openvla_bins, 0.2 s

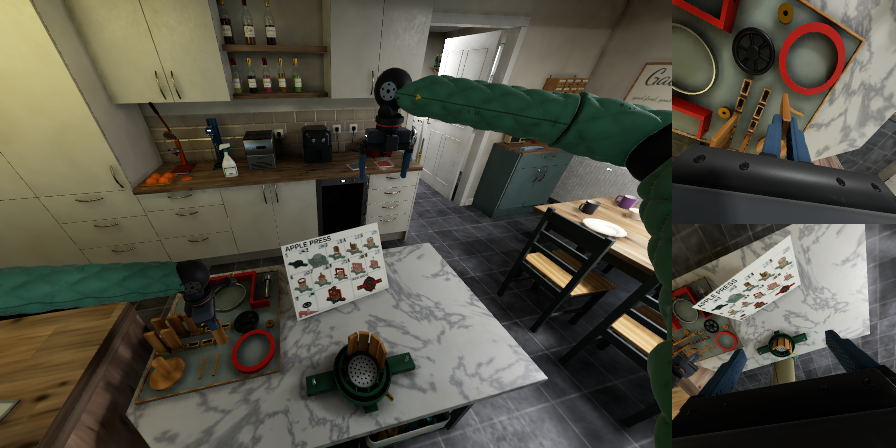R 134 -143 659, 0 83 56, 99 -6 8, 110. L -375 308 710, -1 82 57, 42 51 -75, 9. Base. Camera 824, 0 -83 -56

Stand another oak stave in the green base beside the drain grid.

128 128 128 128 128 128 255 165 130 124 128 113 118 0 128 128 128
